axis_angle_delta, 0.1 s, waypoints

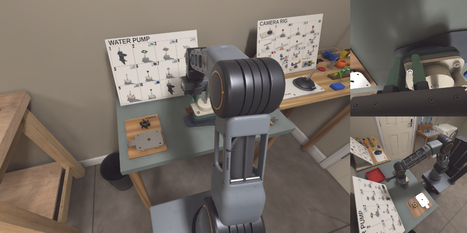R 519 -59 98, 0 0 -100, 3 -100 0, 15. Base. Head -14 49. Camera 16 147 590, 64 -16 -75, -25 -97 0

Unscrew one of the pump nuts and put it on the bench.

position: -0.1 0.1 0.0; rotation: -0.03 -0.03 1.00 1.1; gripper: 0.0
head: 0.3 -0.1
